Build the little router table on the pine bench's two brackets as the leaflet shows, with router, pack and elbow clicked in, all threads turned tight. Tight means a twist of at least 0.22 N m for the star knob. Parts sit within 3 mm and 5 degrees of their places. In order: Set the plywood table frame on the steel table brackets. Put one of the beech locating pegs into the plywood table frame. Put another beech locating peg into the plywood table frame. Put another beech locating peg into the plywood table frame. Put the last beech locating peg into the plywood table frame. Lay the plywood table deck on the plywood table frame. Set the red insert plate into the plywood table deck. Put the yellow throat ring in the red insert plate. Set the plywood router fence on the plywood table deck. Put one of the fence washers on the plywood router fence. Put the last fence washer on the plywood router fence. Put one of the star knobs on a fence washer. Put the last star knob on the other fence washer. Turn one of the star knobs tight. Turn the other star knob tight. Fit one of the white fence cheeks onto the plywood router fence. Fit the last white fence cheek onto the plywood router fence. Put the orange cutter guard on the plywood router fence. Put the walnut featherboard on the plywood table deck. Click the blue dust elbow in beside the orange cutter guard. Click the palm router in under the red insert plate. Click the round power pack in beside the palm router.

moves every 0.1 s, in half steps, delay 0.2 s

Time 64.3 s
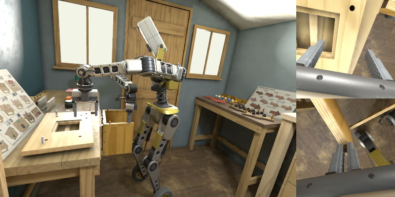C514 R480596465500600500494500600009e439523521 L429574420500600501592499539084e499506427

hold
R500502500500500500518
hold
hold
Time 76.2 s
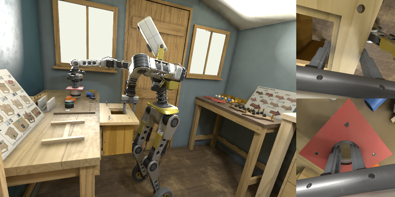C514 R357571543500600500597500478020e415510585 L475593496498600499595502532058e492503436

L500474500e504480501
L503458503497498503500e503470503
L506446508496496505500e504462506
L507438517e505456510
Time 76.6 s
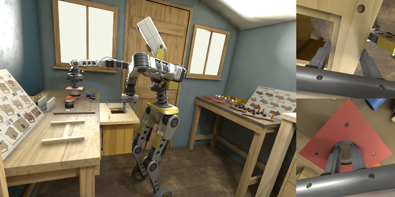C514 R356571542500600500597500478020e415510585 L475589496500600499595500532058e493500436

L509436522496500505500e504458514
L507446522498504506500e503470510
L505466516502504505500e503482503
L503484510503502503500e502492501
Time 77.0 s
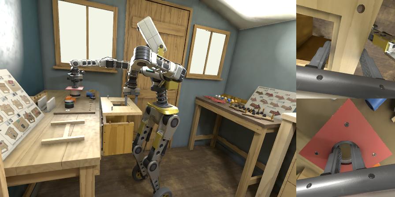C514 R356571543500600500597500478020e415510585 L477576500499600497594501533058e493492438

L499492502e501494503
Le501494503
hold
hold
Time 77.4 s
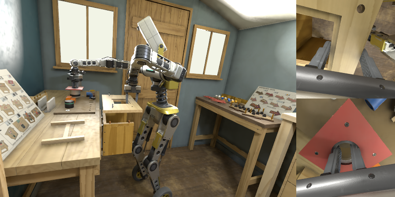C514 R356571542500600500597500478020e415510585 L478575502500600499595500532058e494492437

hold
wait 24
L495520490
L491544482e495526496
L492546480e497522497
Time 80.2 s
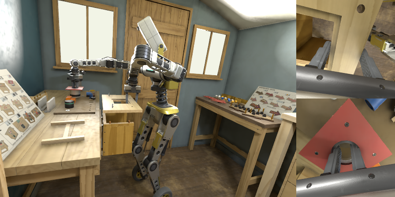C514 R357571543500600500597500478020e415510585 L477577501500600499595501532058e494493437

L493534485e498512499
L495524490e498512499
L496518492e497510501
L496516492e497508501
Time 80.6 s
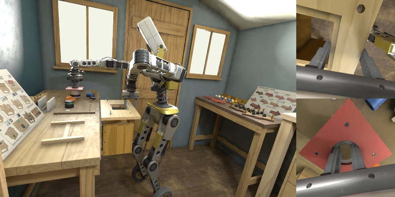C514 R357571542500600500597500478020e415510585 L476586498500600499595500532058e493498436

L496518494e496508501
L498516495e497508503
L499514497e496508505
L500512500e496508505
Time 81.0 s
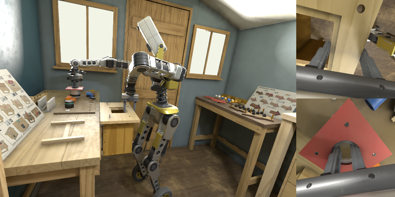C514 R356571543500600500597500478020e415510585 L475592496500600499595500532058e492501436

L499512502e493506508
L500514500e493506508
L498512499e497510503
L498506499e499508502
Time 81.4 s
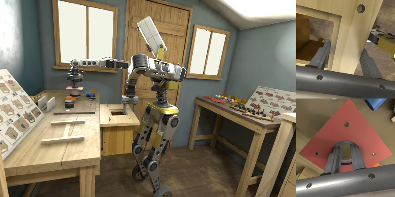C514 R356571542500600500597500478020e415510585 L475595497500600499595500532058e491503437

Le499498502
hold
L500496500
hold
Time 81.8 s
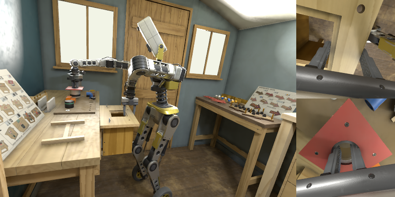C514 R356571542500600500597500478020e415510585 L475596496500600499595500532058e491505437

hold
hold
hold
R528482493503486497500 L498496499499500504522
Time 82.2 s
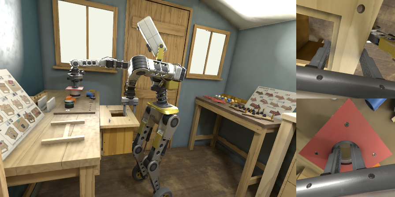C514 R356571542500600500597500478020e415510585 L475596496500600499595500532058e491505437

R555470483504472495500 L498500499500500500500
R577468472501464496500
R590478461499460496500
R596484455499460496500e506488521
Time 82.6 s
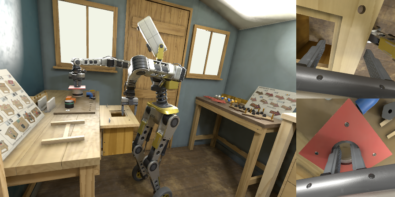C514 R369566538503600502600497498020e416507589 L475596496500600500595500532080e491505437

R597490451499460497500e504486512 L503496499
R598494449499460497500 L502470501
R598496449499460497500 L501440496e515454494
R597496446498462499500 L505426474498500499500
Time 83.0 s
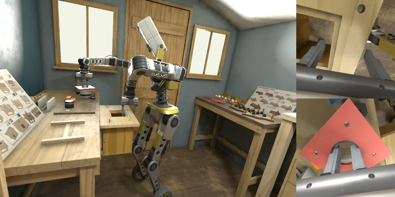C514 R387565529504600502597496525021e417505592 L475594496500600499595500532080e492503436

R597498446496462499500 L512426447496502499500
R597502446496462499500 L516434423
R594504448498462499500e495492460 L520446410499498497500
R595504446498460499500 L522454404
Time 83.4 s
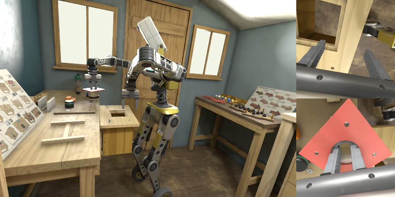C514 R408565517503600501586497551021e416505588 L477578486500600498595501532080e503492428

R594504448497460501500 L526456401501498498500
R594506448497462501500 L527458402
R594508448497462501500 L529458402503498499500e615498466
R592512447497460501500 L531460403
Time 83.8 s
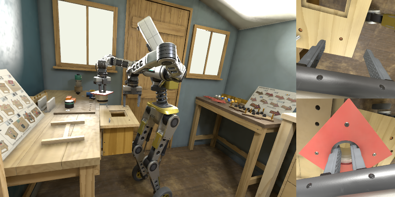C514 R428567506502600501567498574021e415504576 L482568465501600498594499533080e527489415

R592514449497458501500 L532458405
R589516450499458502500e513502420 L537458409499500502500
R581518456499458502500e519500420 L539460416499502502500
R562522468499462502500 L538466433
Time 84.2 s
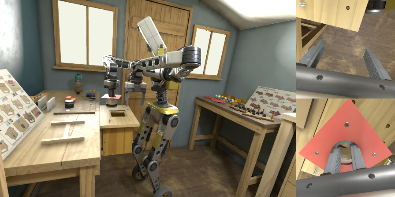C514 R448571494501600500541500591021e417506559 L490559444501600500594499534080e552492411

R540524482500470500500 L530474449497502501500
R517514493500482500500 L515484474
L505494491
hold
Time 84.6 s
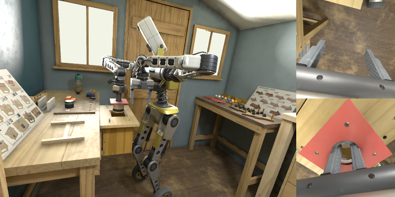C514 R458575490500600500519500598021e419508549 L496554433499600500595501532080e565496411

hold
hold
hold
R500498500
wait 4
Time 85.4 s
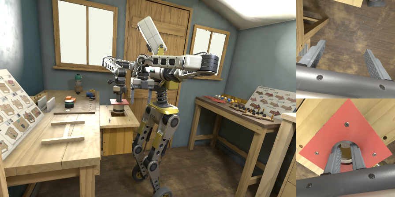C514 R457575490500600500519500598021e419508550 L496554433500600499595501532080e565496411

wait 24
R500502500
R500522500499500497500
R500546500499500496500
R500562500498500493500
R503564499498500493500
R502554501498502495500
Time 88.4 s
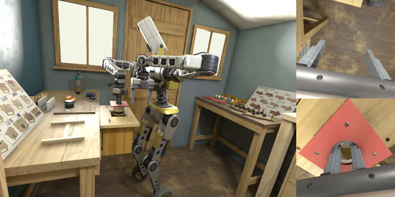C514 R457583490502600500519500598021e419514550 L496554433500600499595501532080e565496411

R500540500
R500528500
R500518500
R497508501
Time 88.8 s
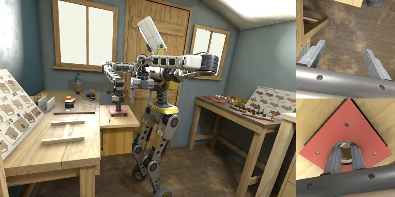C514 R457594490505600498520501598021e419520550 L496554433500600499595501532080e565496411

R495500502
R495496502
R495496502
R497500503501500503500e501494496
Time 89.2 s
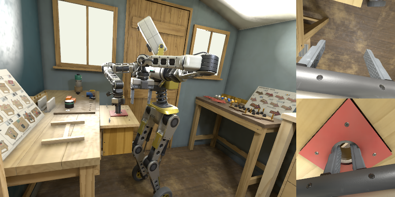C514 R457596490505600498520501598021e419521551 L496554433500600499595501532080e565496411

R497504501502500505500e504494489
R497504501502500505500e505494487
R498504499502500505500
R500504500
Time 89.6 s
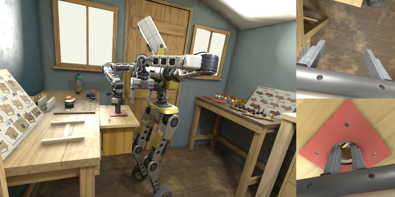C514 R457597490503600499520500598021e419520549 L496554433500600499595501532080e565496411

R503504499
hold
hold
hold
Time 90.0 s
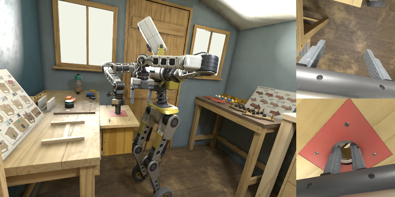C514 R456598490501600500520500598021e420520548 L496554433500600499595501532080e565496411

hold
hold
hold
R503498499
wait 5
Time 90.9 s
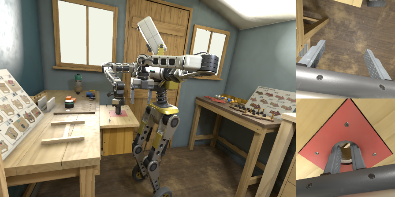C514 R457598490501600500520500598021e420520548 L496554433500600499595501532080e565496411

hold
R500500500500500500490
R500500500500500500490
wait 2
R500486500
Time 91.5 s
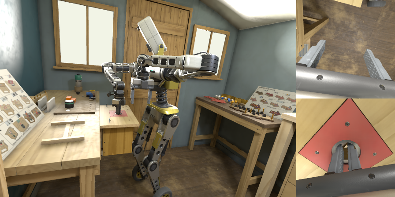C514 R457598490501600500520500598011e420520548 L496554433500600499595501532080e565496411

R502456501
R491438514
R469440542
R449452567499500502500
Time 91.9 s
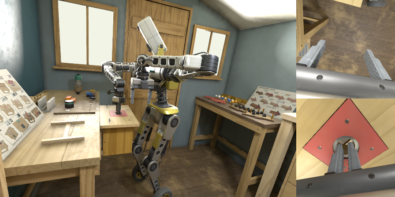C514 R456590491501600500520500598011e419516550 L496554433500600499595501532080e565496411

R439466580e481468599
R437476586 Le500496500
R436480588
R434484587502500501540
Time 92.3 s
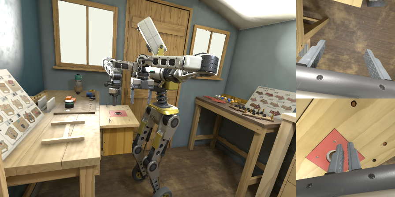C514 R444582507500600499520501598011e415509571 L496554433500600499595501532080e565497411

R433490589502500501540
R434486587502500501540
R433488589
R433490589
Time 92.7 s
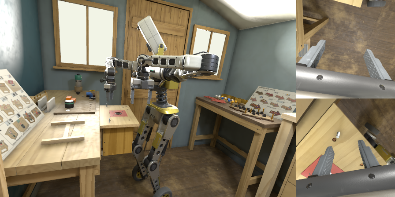C514 R430578526500600500520500598066e417508596 L496554433500600499595501532080e565496411

R433490589
R434488587
R434490587
R434492587501498503500
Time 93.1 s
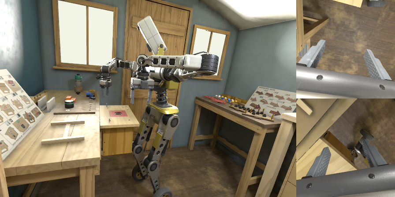C514 R416576546500600500520500598066e427509616 L496554433500600499595501532080e565496411

R434492587
R433492589502500501500
R433494589
R433494589
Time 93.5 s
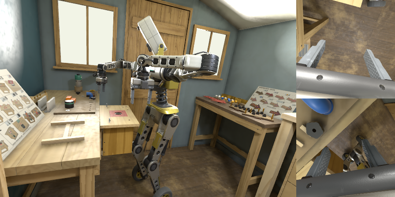C514 R401574565499600500520500598066e436511628 L496554433500600499595501532080e565496411

R434494587
R434494587
R433496589
R433496589
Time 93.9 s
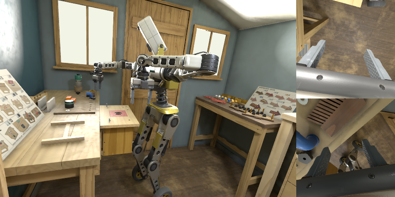C514 R387573584500600500520500598066e441512632 L496554433500600499595501532080e565496411

R434496587
R435496585
R435498584
R443502574e475490474 Le502500501
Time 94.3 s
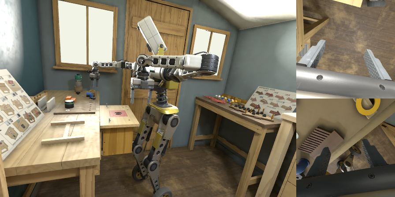C514 R373572604500600500520500598066e440512631 L496554433500600499595501532080e565496411

R456506555500500500500
R469502534
hold
R497500503
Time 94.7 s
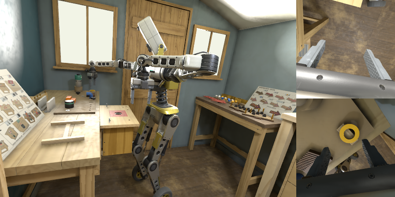C514 R363573616500600500520500598066e435511626 L496554433500600499595501532080e565496411

hold
R500500500
hold
hold
R498502499
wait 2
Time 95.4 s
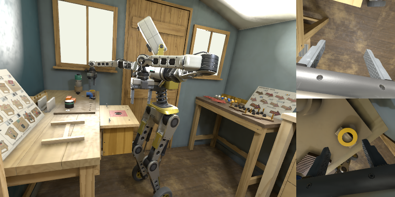C514 R363573617500600500520500598066e434511626 L496554433500600499595501532080e565496411

hold
R501526504
R502554507
R502562507
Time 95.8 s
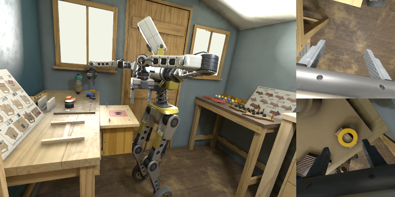C514 R363575617500600500520500598066e434511626 L496554433500600499595501532080e565496411

R501550503
R500528500
hold
hold
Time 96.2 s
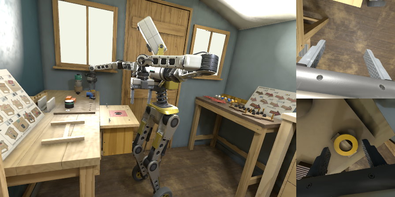C514 R363585618500600500520500598066e433514625 L496554433500600499595501532080e565496411

R500500500500500500460
R500500500500500500460
R500500500500500500460
R500500500500500500490
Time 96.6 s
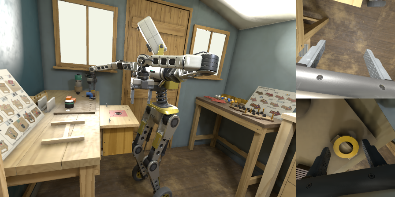C514 R363585618500600500520500598049e433514625 L496554433500600499595501532080e565496411

R499496502500500500490
R499482502500500500490
R501466496
R507458473502500501500
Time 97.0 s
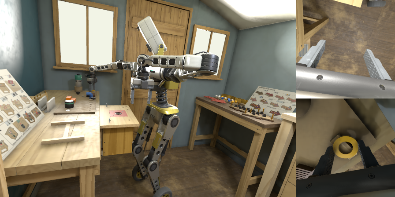C514 R363584618500600500520500598049e433513625 L496554433500600499595501532080e565496411

R512460447
R518466422503498499500
R525472407
R528476400500498500500
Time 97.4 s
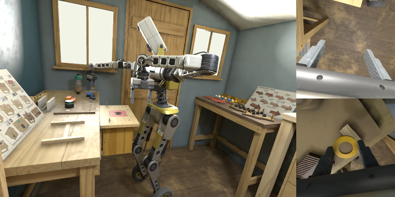C514 R365576608500600502519498598049e435512627 L496554433500600499595501532080e565496411

R527480397
R527484397e482486477
R529488398499498497500
R529488398
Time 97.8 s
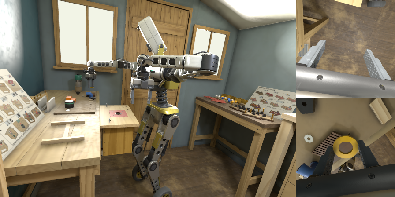C514 R371571586499600502519498598049e432510624 L496554433500600499595501532080e565496411

R529492398500498500500
R529494398500498500500
R529494398
R531496397e469484443
